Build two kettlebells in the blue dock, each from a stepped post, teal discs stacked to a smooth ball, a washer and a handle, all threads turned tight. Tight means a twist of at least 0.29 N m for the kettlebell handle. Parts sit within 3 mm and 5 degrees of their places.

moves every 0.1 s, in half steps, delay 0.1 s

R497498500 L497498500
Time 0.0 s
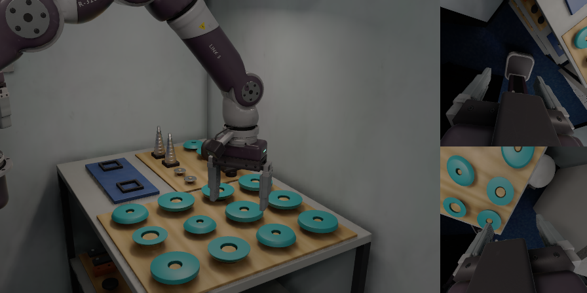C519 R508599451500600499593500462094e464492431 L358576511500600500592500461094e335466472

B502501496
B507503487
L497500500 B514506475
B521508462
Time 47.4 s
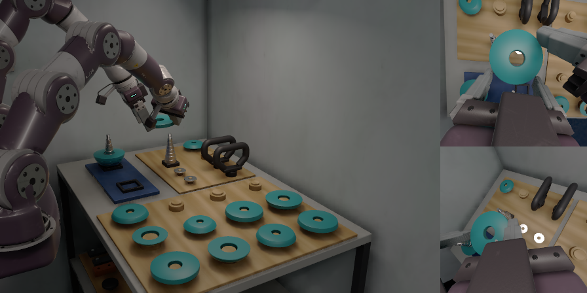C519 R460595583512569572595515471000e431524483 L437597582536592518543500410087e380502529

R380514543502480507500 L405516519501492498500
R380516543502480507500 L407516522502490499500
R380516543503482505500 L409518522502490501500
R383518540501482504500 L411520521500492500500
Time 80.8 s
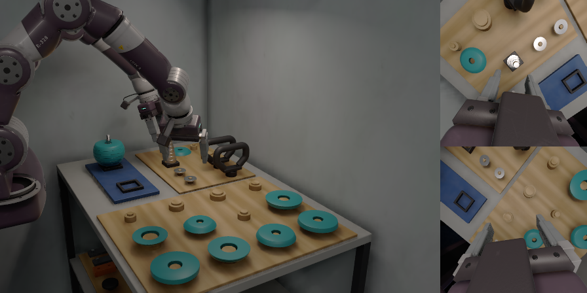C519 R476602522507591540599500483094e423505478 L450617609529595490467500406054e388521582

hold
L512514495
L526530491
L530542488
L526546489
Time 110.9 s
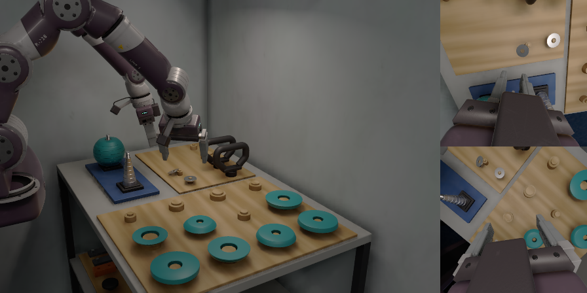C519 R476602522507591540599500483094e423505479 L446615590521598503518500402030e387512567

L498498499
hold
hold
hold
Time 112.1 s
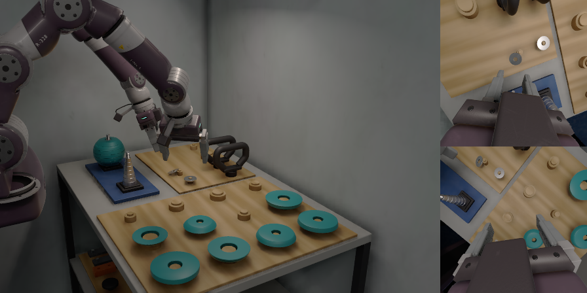C519 R476602522507591540599500483094e423505479 L452619589535593494496495400047e388515570

L524536496496528478507
L522538496496528478500
L521538498496526478500
L518530497495522482500
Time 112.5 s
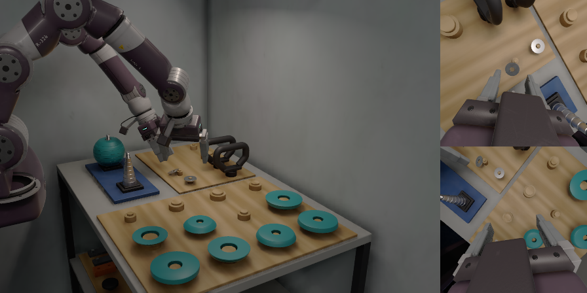C519 R476602522507591540599500483094e423505479 L458627588547587483475494403054e391524575

L511520497497514487500
L505510497498508491500
hold
hold
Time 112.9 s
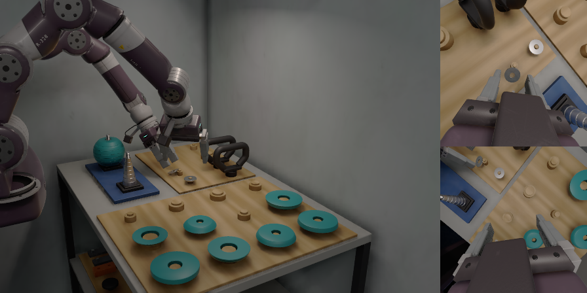C519 R476602522507591540599500483094e423505479 L460632588552582476465494406054e392531578

hold
hold
L507512496502498499500
L514524494503498497500
L514528494
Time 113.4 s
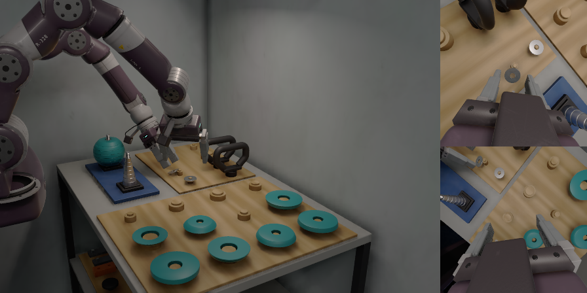C519 R476602522507591540599500483094e423505479 L461634587552582477466495406054e393534578

L508526494501500498500
L503514497
L501502498
hold
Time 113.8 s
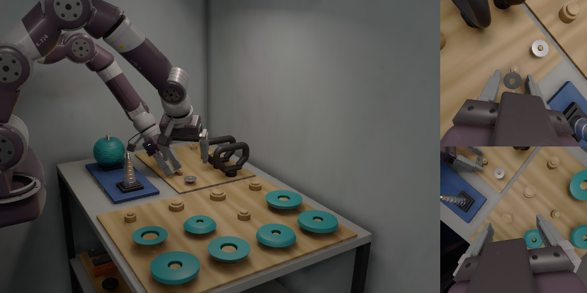C519 R476602522507591540599500483094e423505479 L463638587553581477466496406054e395537578

L498500499500500500476
hold
hold
hold
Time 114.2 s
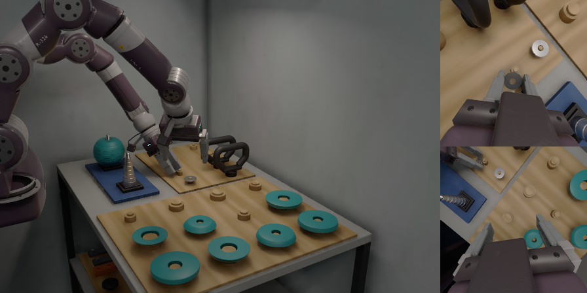C519 R476602522507591540599500483094e423505479 L464638587554581478466497406038e395537578

L499498498
L499486498499500502500
L498474499501500504500
L500476500506500510500
L499486498508500517500
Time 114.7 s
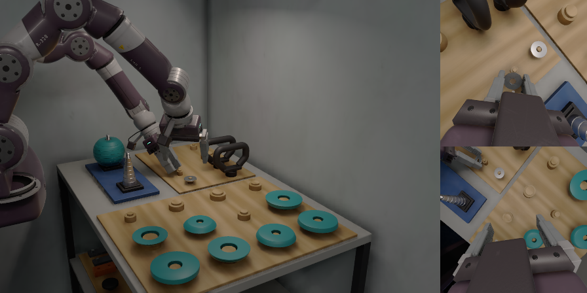C519 R476602522507591540599500483094e423505479 L463635587551583478466496406038e395533577

L501490498509500521500
L500492500509500521500
L498492499509500519500
L498490499509500519500
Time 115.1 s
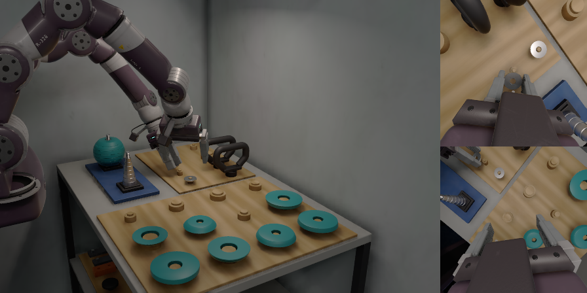C519 R476602522507591540599500483094e423505479 L464633587538591484467497406038e398530574

L499492498509500519500
L498492499509500519500
L498492499510500517500
L496492499508500515500
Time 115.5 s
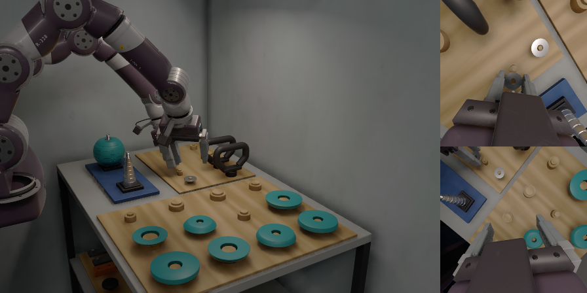C519 R476602522507591540599500483094e423505479 L464632587526596489467499406038e400530572

L485484502504498507500
L472472504501494502500
L452454509500486500500
L432438512499482502500
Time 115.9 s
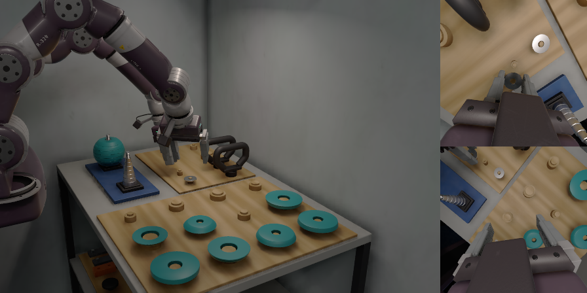C519 R476602522507591540599500483094e423505479 L461629587520598494469501405038e400528571

L419434515499480502500
L414436517499478502500
L410438518499476502500
L408444518499474502500
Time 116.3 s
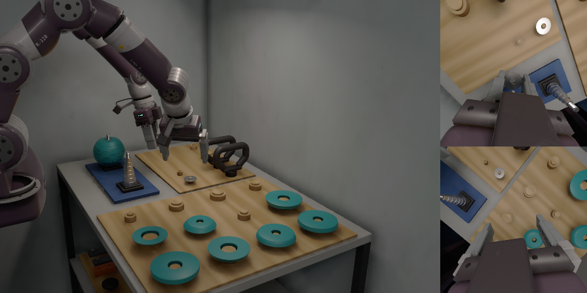C519 R476602522506591540599500483094e423505479 L443614591521598498486501401038e382510569

L403452518499474502500
L399460519499472502500
L397478519499472502500
L403496518499474502500
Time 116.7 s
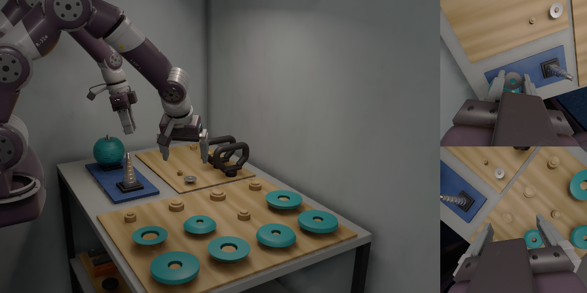C519 R476602522506591540599500483094e423505479 L422604595522598502506500400038e366500565

L428512513499482502500
L456518508499488502500
L478514504
hold
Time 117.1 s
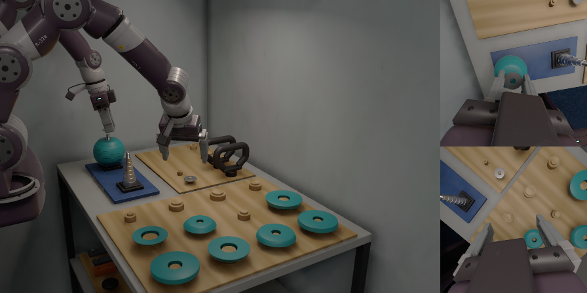C519 R476602522507591540599500483094e423505479 L409606598521598503518500402038e361499565

hold
hold
hold
hold
